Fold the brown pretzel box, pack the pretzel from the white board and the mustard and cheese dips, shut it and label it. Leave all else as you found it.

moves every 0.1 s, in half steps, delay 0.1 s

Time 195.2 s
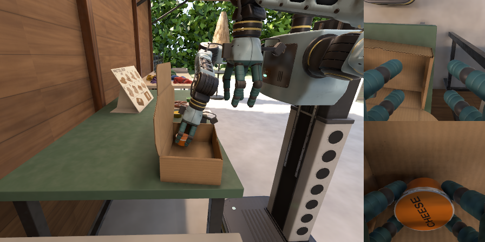C521 R502575400466594504491500400034t519475630i519525631m481526630r481474630e532498470 L535524355500600500505500400045t519531631i519470631m481470631r481530631e583491300

Re502510496
hold
Rt499505499i501491498m501497500r501504500
Ri501491498m501497500r501504500 L502500502
Rm501496499r501505499
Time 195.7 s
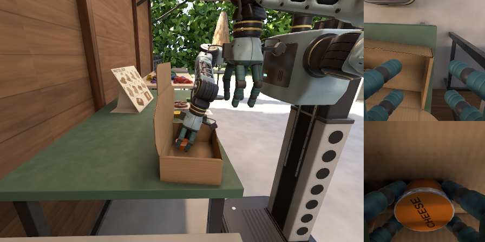C521 R502579400465594503491500400033t519475630i519525631m481526630r481473630e532500469 L535524355500600500505500400046t519531631i519469631m481469631r481531631e583491300

Rt500504499i501492498m501495499r501504499
Rt500501500i500497500m500498500r500501500
Rt500499500i500501500m500501500r500499500
Rt500497500i500503500m500503500r500497500
Rt500495500i500505500m500505500r500495500
Rt500482500i500520500m500518500r500482500
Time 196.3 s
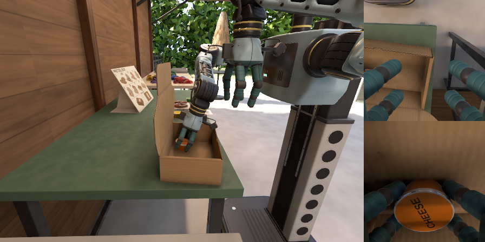C521 R502579400466594503491500400036t518473631i519526631m481528630r481472631e532500469 L535524355500600500505500400046t519531631i519469631m481469631r481531631e584491300

Rt500479500i500529499m500521500r500477500
Rt500483500i500531498m500516500r500483500
Rt500492500i500525497r500492500
Ri500504500m500503500
Ri500494501
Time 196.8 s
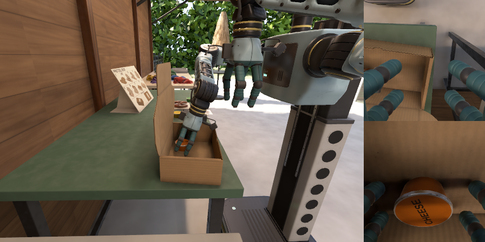C521 R502579400465594503491500400087t518452631i519556630m481547631r481451631e532500469 L535524355500600500505500400046t519531631i519469631m481469631r481531631e584491300

hold
Ri500493501
R502496502
R502490502
R504460502
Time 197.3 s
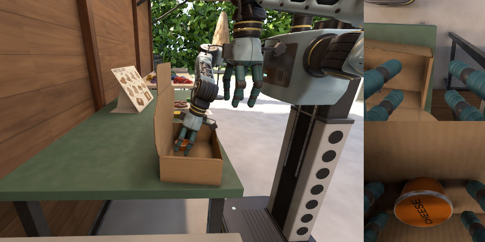C521 R502579400465594503491500400082t518451631i519549631m481548631r481451631e532499469 L535524355500600500505500400046t519531631i519469631m481469631r481531631e584491300

R508428500
R510400500
R510386504
R509386522500500496500
R508394546500500494500e501444554
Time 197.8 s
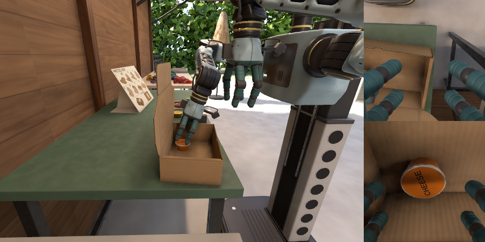C521 R503566400465594503491500400081t518451631i519549631m481548631r481451631e532493471 L535524355500600500505500400046t519531631i519469631m481469631r481531631e584491300

R504422588500500490500e502454588
R500452624501502486500e506468620
R499474650499502484500
R498484662499502482500
R498488666499500482500
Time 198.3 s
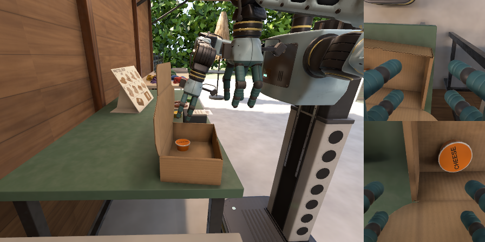C521 R504552416471596502491500400081t518451631i519549631m481548631r481451631e532485489 L535524355500600500505500400046t519532631i519469631m481469631r481531631e584491300

R498490666501500482500e549504642
R498494666501500482500e560508635
R498498666501500480500e566514623
R498504668501500480500e573518614
R498510668499502480500e577518602
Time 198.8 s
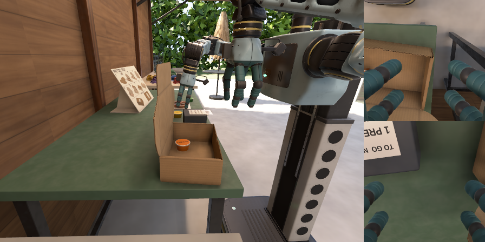C521 R503550448482598501491499400081t518451631i519549631m481548631r481451631e542486518 L535524355500600500505500400046t519532631i519469631m481469631r481531631e584491300

R498512668499502482500
R498514666499502482500
R498514666501500482500
R499516658501500484500
R501512616501500488500
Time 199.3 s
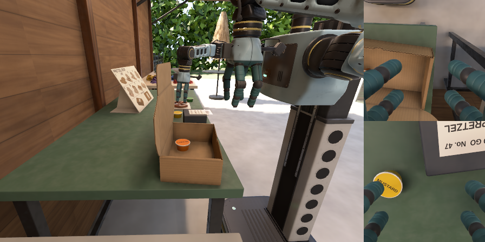C521 R502552481494600500491499400081t518451631i519549631m481548631r481451631e557491536 L535524355500600500505500400046t519532631i519469631m481469631r481531631e584491300

R503508568
hold
hold
hold
hold
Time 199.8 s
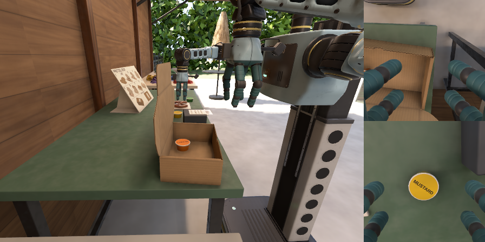C521 R502553495499600500491500400081t518451631i519549631m481548631r481451631e564493541 L535524355500600500505500400046t519532631i519469631m481469631r481531631e583491300

R486528503t500505500i500495500m500494500r500505500
R470558505
R466582504t500505500i500495500e469514481
R470592505m500497500
R484592503t500506500i500491500m500491500r500508500
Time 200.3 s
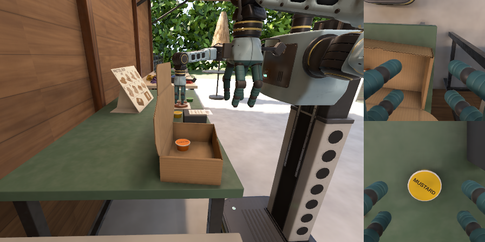C521 R498560496500600500491500400073t518456631i519545631m481544631r481455631e561495539 L535524355500600500505500400046t519532631i519469631m481469631r481531631e583491300

R492588502t500501500i500499500m500499500r500502500
R500576502m500501500
R502564500r500498500
R502542500
Rt500499500
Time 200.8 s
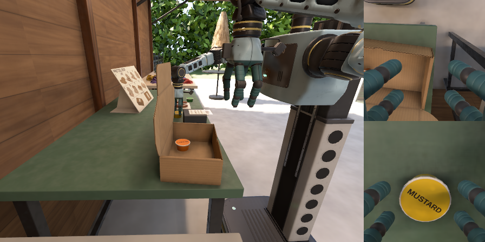C521 R496578496500600500491500400068t518458631i519542631m481542631r481458631e557500536 L535524355500600500505500400046t519532631i519469631m481469631r481531631e584491300

hold
hold
hold
Rt500505500i500495500m500495500r500505500
hold
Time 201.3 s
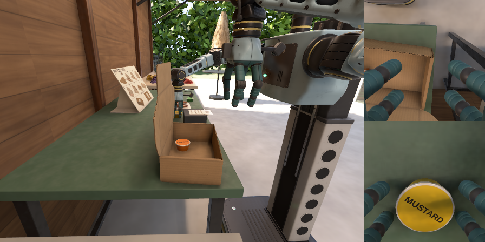C521 R496580496500600500491500400068t518458631i519542631m481542631r481458631e557500536 L535524355500600500505500400046t519532631i519469631m481469631r481531631e584491300

Rt500505500m500495500
Rt500505500i500495500m500495500r500505500
Rt500505500i500495500m500495500r500505500
Rt500505500i500495500m500495500r500505500
Rt500505500i500495500m500495500r500505500
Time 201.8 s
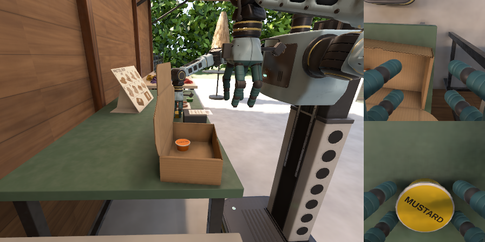C521 R496580496500600500491500400054t518465631i519536631m481535631r481465631e557500536 L535524355500600500505500400046t519532631i519469631m481469631r481531631e584491300

Rt500505500i500495500m500495500r500505500
Rt500505500i500495500m500495500r500505500
Rt500505500i500495500m500495500r500505500
Rt500505500i500495500m500495500r500505500
Rt500505500i500495500m500495500r500505500
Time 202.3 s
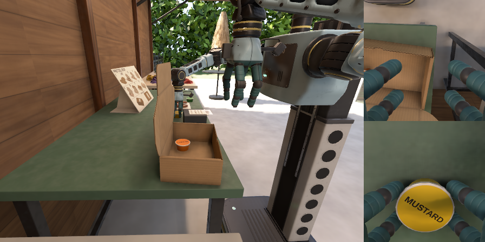C521 R496580496500600500491500400041t518472631i519529631m481529631r481471631e557500536 L535524355500600500505500400046t519532631i519469631m481469631r481531631e584491300

Rt500499500i500495500m500500501r500506500
Rt500501500i500498500m500498500r500502500
Rt500505499i500493498m500492498r500507498
Rt500509498i500488497m500487497r500511497
Rt500510497i500486496m500485496r500514496
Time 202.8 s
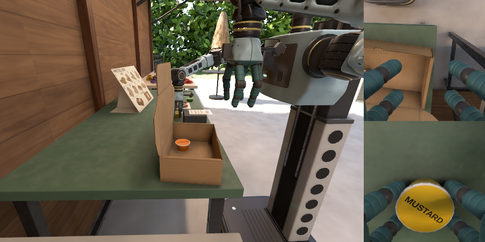C521 R496580496500600500491500400037t518474631i519527631m481527631r481474631e557500536 L535524355500600500505500400046t519532631i519469631m481469631r481531631e584491300

hold
Rt500508498m500487497
Rr500512497
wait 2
R506458500
R510418500
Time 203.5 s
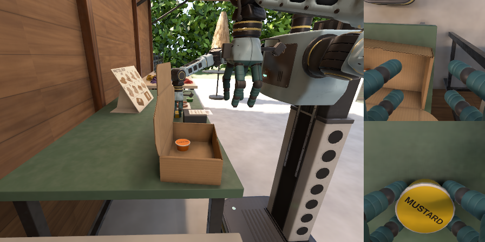C521 R496580496500600500491500400034t519476630i519526631m481526631r481475631e557500537 L535524355500600500505500400046t519532631i519469631m481469631r481531631e584491300

R512386499e519462513
R516376493
R520384467
R525400433
R529430395
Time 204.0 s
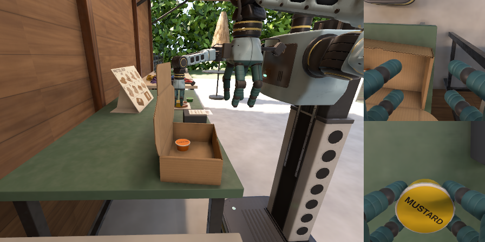C521 R498561495499600500491500400034t519476630i519526631m481526631r481475631e560494539 L535524355500600500505500400046t519532631i519469631m481469631r481531631e584491300

R532456365e444474451
R533476347e431476435
R536484339e426474420
R536488337
R538490336
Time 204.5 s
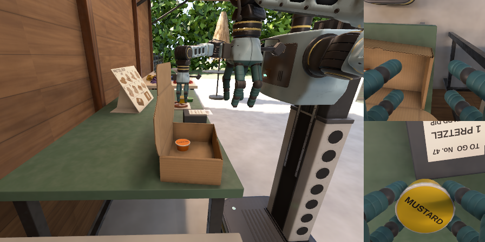C521 R504551467499600501491501400034t519476630i519526631m481526631r481475631e548488526 L535524355500600500505500400046t519532631i519469631m481469631r481531631e583491300

R538492336
R538496336e435490381
R540502336e444492373
R540508336498500500500e452496366
R542514336e462502362
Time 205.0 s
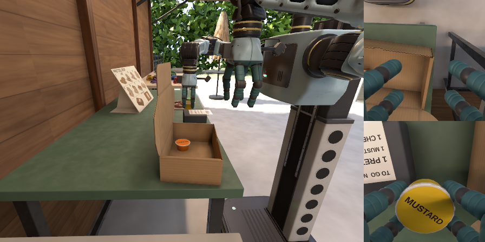C521 R510550438500600501491501400034t519476630i519526631m481526631r481475631e537486509 L535524355500600500505500400046t519532631i519469631m481469631r481531631e583491300

R542516338
R544518338
R541518348
R531514387
R521508435
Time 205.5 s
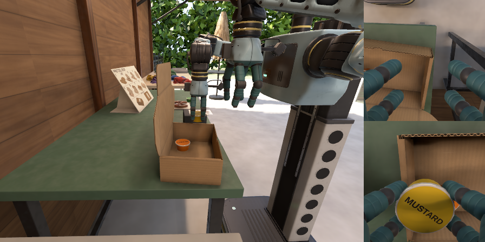C521 R517553406500600502491502400034t519476630i519526631m481526631r481475631e532488480 L535524355500600500505500400046t519532631i519469631m481469631r481531631e583491300

hold
hold
hold
hold
R502530500e500508498
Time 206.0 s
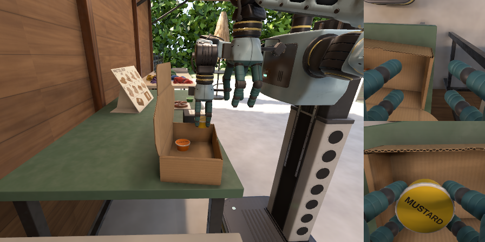C521 R520554398500600500491500400034t519476630i519526631m481526631r481475631e532489473 L535524355500600500505500400046t519532631i519469631m481469631r481531631e583491300

R502560502
R500586502
R500592504
R502588502
R504578502
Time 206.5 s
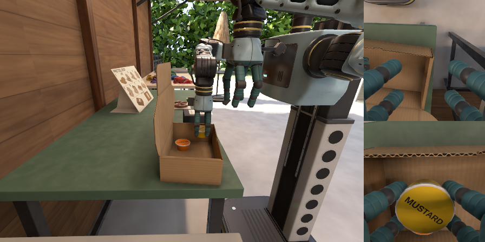C521 R519566398500600501491501400034t519476630i519526631m481526631r481475631e532494471 L535524355500600500505500400046t519532631i519469631m481469631r481531631e583491300

R502564502
R502550502
R502534502
hold
hold
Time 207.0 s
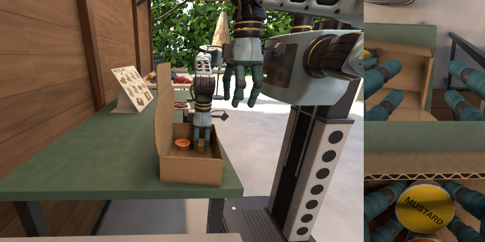C521 R519579398500600500491500400034t519476630i519526631m481526631r481475631e532501470 L535524355500600500505500400046t519532631i519469631m481469631r481531631e583491300

hold
hold
Rt499507499i501488497m501487496r501511497
hold
R502498504
Re500496500
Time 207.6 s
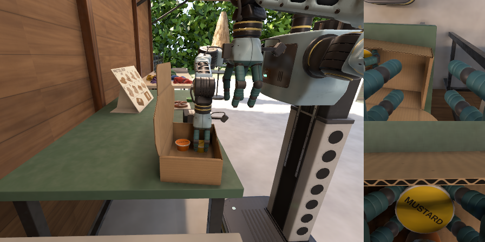C521 R519579398500600500491500400034t518475631i519526631m481526631r481475631e532502470 L535524355500600500505500400046t519532631i519469631m481469631r481531631e583491300

hold
Rt500505499i501493498m501492498r501507498
Ri501493498m501492498r501507498
Ri501493498m501492498r501507498
Ri501492498m501491498r501508498
hold
Rt500502499i501496499m501496499r501504499
Rt499500500i500501500m500501500r500499500
Rt500498500i500502500m500502500r500498500
Rt500496500i500504500m500504500r500496500
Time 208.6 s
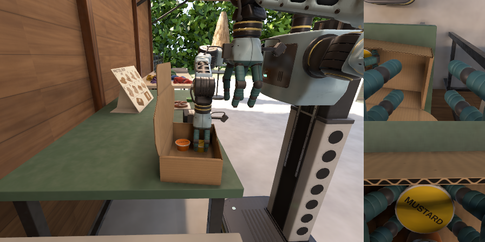C521 R519579398500600500491500400037t518474631i519527631m481527631r481474631e532501470 L535524355500600500505500400046t519532631i519469631m481469631r481531631e583491300

Rt500489500i500510500m500510500r500489500
Rt500476500i500524500m500523500r500476500
Rt500469500i500532500m500532500r500468500
Rt500472500i500530500m500527501r500469500
Rm500520500
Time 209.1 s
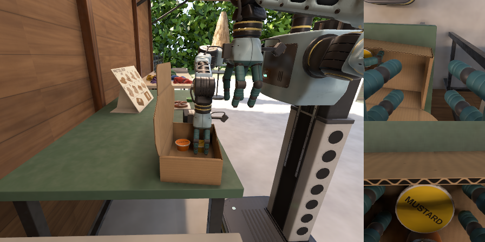C521 R519579398500600500491500400088t518447632i519551632m481551632r481449632e532501470 L535524355500600500505500400046t519532631i519469631m481469631r481531631e583491300

Rt500491499
Rm500505499r500495499
Rt500498500
Rr500497499
R502498502r500497499
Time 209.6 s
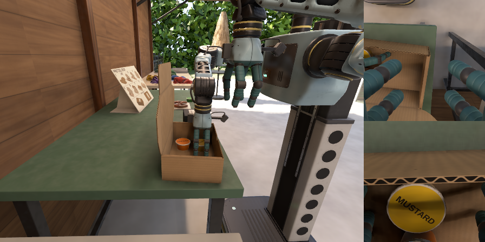C521 R519579398500600500491500400112t518434631i519566631m481566631r481435632e532501470 L535524355500600500505500400046t519532631i519469631m481469631r481531631e583491300

hold
R502496502
R502476502r500498499
R502440502
R502406502e500452510
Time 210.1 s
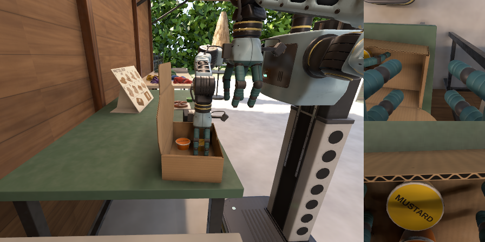C521 R519578398500600500491500400112t518434631i519566631m481566631r481434631e532501470 L535524355500600500505500400046t519532631i519469631m481469631r481531631e583491300

R502382502e502438510
R501378516500504500500r500499500
R502384538500508500500r500501500
R500406576500516498500
R499438618500526498500
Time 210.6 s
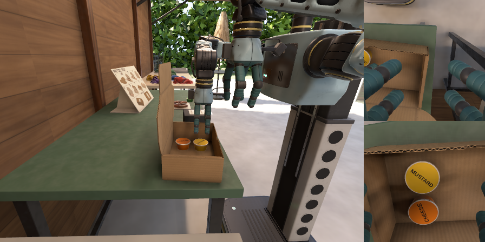C521 R519556401499600500488500401112t518434631i519566631m481566631r481433631e532490475 L535524355500600500505500400046t519532631i519469631m481469631r481531631e583491300

R495464650502532498500e514474639
R496480668502536498500e527480651
R496486674502540498500e541486654
R496490676502542498500e555494653
R492492676502544498500e567504647
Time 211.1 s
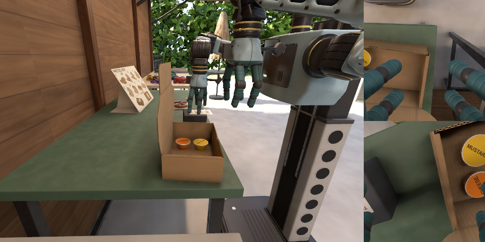C521 R518549430499600499467499406112t518434631i519566631m481566631r481434631e535484501 L535524355500600500505500400046t519532631i519469631m481469631r481531631e584491300

R484496675502548498500e576510636
R474500673502552498500e582516622
R468504673502556498500e583520604
R464506673502560498500e586522592
R462506670502560500500
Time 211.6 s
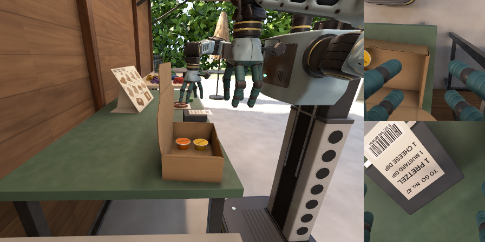C521 R513548464499600499437499422112t518434631i519566631m481566631r481434631e550486528 L535524355500600500505500400046t519532631i519469631m481469631r481531631e584491300

R462506672502562500500
R460506672502560500500
R460506672502560500500
R462508672502560500500
R462508672502562500500
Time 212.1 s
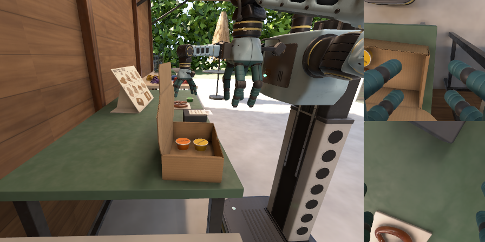C521 R505549497500600499412499453112t518434631i519566631m481566631r481434631e565491542 L535524355500600500505500400046t519532631i519469631m481469631r481531631e584491300

R462506672502562500500e531506515
R462506672502562500500
R460504672504560500500
R467504645504550500500
R481504597504534500500
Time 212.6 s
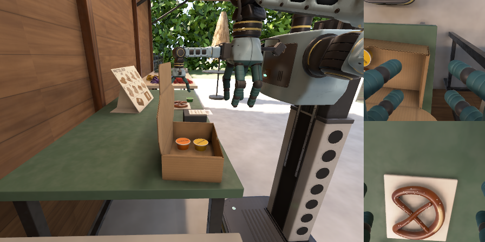C521 R496550530500600499400500493112t518434631i519566631m481566631r481434631e572493545 L535524355500600500505500400046t519532631i519469631m481469631r481531631e584491300

hold
hold
hold
hold
hold
hold
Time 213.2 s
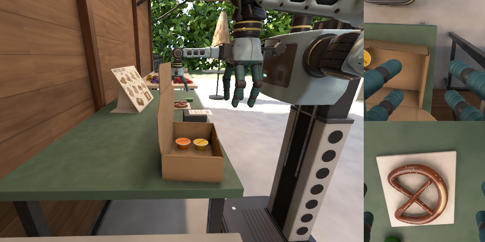C521 R494551539500600500400500504112t518434631i519566631m481566631r481434631e571494545 L535524355500600500505500400046t519532631i519469631m481469631r481531631e584491300

hold
R502498496
hold
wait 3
R503526524500498500500
R506554548
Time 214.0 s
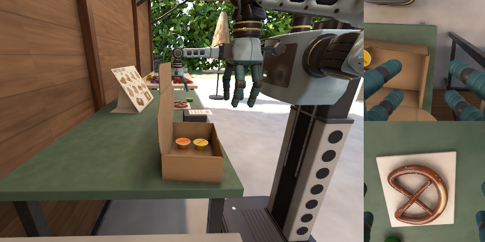C521 R494551539500600500400500504112t518434631i519566631m481566631r481434631e571494545 L535524355500600500505500400046t519532631i519469631m481469631r481531631e584491300

R507578568500496500500
R509586572500496500500
R509582560
R508574542
R505564522502498502500
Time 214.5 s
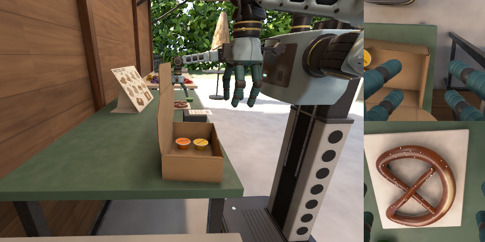C521 R495566551501600500400501501112t518434631i519566631m481566631r481434631e570498545 L535524355500600500505500400046t519532631i519469631m481469631r481531631e584491300

R504558510
R502554502
R502548500
R502534498
hold
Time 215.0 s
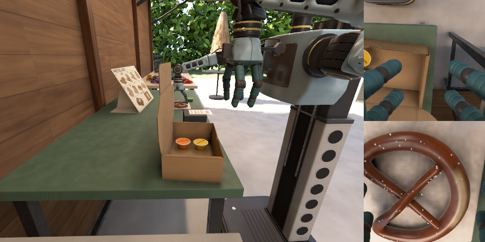C521 R495576553500600500400500501112t518434631i519566631m481566631r481434631e569500544 L535524355500600500505500400046t519532631i519469631m481469631r481531631e584491300

hold
hold
hold
Rt500505500i500495500m500494500r500506500
hold
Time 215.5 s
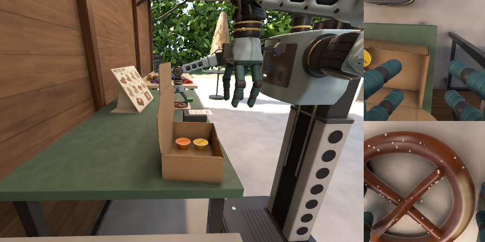C521 R495579553500600500400500501112t518434631i519565631m481565631r481435631e568501544 L535524355500600500505500400046t519532631i519469631m481469631r481531631e584491300

Rt500505500i500495500
R502498500t500505500i500495500m500495500r500505500
Rt500503500i500495500m500499500r500501500
Rt500501500i500499500m500498500r500501500
Rt500503501i500494502m500493502r500507502
Rt500507502i500489503m500487503r500513503
Rt500510502i500484503m500483503r500517503
hold
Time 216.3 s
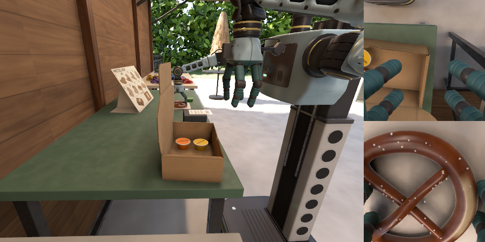C521 R495579553500600500400500501102t518440631i519559631m481559631r481441631e568501544 L535524355500600500505500400046t519532631i519469631m481469631r481531631e584491300

Rr500514502
Rt501508502
Ri500487502
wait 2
R502466500e502484502 Le500500500
R502432500
R502402498
R506394490
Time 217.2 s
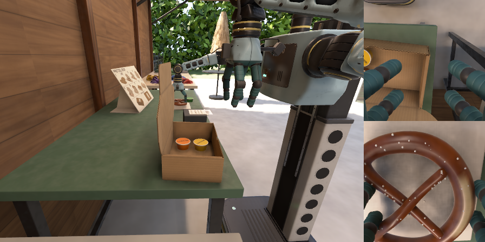C521 R495573553500600500400500501098t518443632i519556632m481557632r481444632e569499544 L535524355500600500505500400046t519532631i519469631m481469631r481531631e584491300

R520402461
R536418424
R549430394500498498500
R556436380
R558436375498496498500
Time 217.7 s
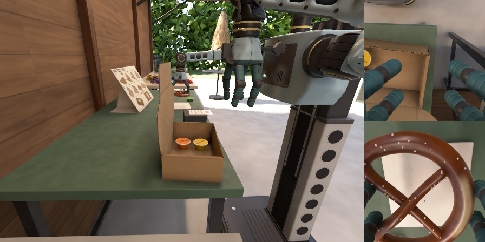C521 R501555539499600501400499500098t518443632i519556632m481557632r481445632e578496548 L535524355500600500505500400046t519532631i519469631m481469631r481531631e584491300

R558438375
R558438373
R560440373498498498500
R560440373
R560440375500496498500e482478493
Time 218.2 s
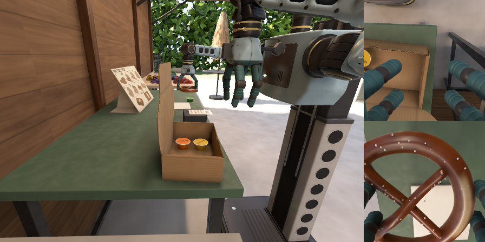C521 R511544517499600501400499499098t518443632i519556632m481557632r481445632e581496549 L535524355500600500505500400046t519532631i519469631m481469631r481531631e583491300

R560438375e472468489
R560438375
R560440373498498498500
R560440373498496498500
R560440375
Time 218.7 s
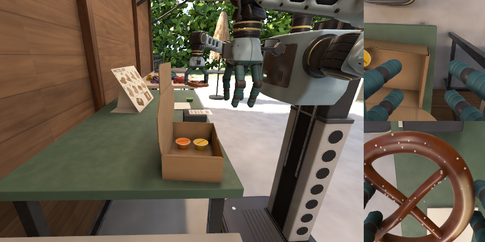C521 R522532492499600501400499497097t518443632i519556632m481557632r481445632e576490547 L535524355500600500505500400046t519532631i519469631m481469631r481531631e583491300

R558444381
R544458412
R528476449
hold
hold
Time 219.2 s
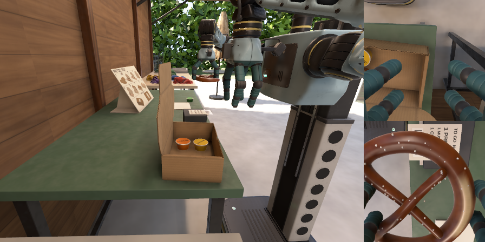C521 R531524474499600501400500496097t518443632i519556632m481557632r481445632e566482540 L535524355500600500505500400046t519532631i519469631m481469631r481531631e583491300

hold
hold
B500501500
B497507497
B492519492
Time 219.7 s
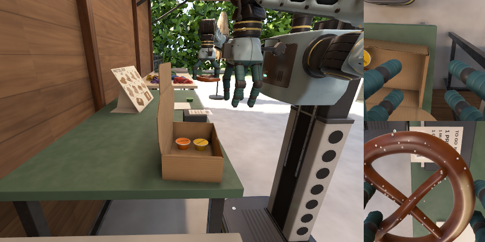C521 R531524474500600500400500496097t518443632i519556632m481557632r481445632e566482540 L535524355500600500505500400046t519532631i519469631m481469631r481531631e584491300

B487533487
B483544484
Ri499488502m499487502r499511502 B480552481
B479555479
B479555479
